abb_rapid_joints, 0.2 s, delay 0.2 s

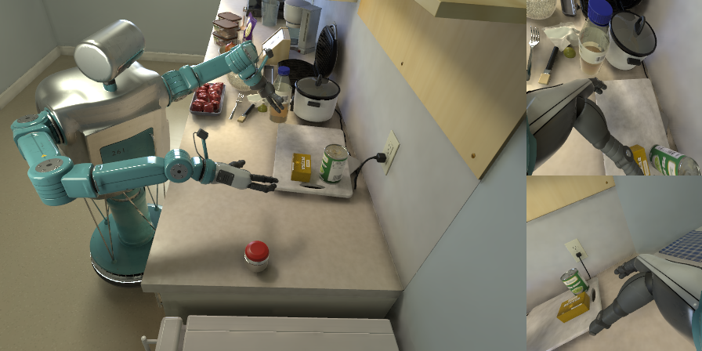R joints 115 14 -90 74 -97 25 -90, 667 133 148, -6 90 -43, 100 6 0, 96, tips 15 -12 123, 21 106 124, 4 107 126. L joints 153 72 -106 123 -103 111 20, 503 424 169, 86 14 -49, 46 -61 64, 96, tips 15 36 106, 21 -130 107, 4 -130 108. Torso joints 163. Camera 1127 -384 760, -48 57 -67, 72 69 7
T_ROB_R: MoveAbsJ [114.5,13.5,-90.4,73.7,-97.1,25.1,-90.3], vmax, fine, tool0;
T_ROB_R: g_MoveTo 96.0;
T_ROB_R: Set_thumb [15.4,-12.2,123.0];
T_ROB_R: Set_index [21.1,105.6,124.3];
T_ROB_R: Set_middle [4.4,106.6,125.6];
T_ROB_L: MoveAbsJ [152.6,71.7,-105.6,123.2,-102.5,110.8,19.9], vmax, fine, tool0;
T_ROB_L: g_MoveTo 96.0;
T_ROB_L: Set_thumb [14.8,36.3,106.3];
T_ROB_L: Set_index [21.2,-130.1,106.7];
T_ROB_L: Set_middle [4.2,-130.4,107.9];
Set_torso [162.8];

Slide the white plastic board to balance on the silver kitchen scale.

Stop;
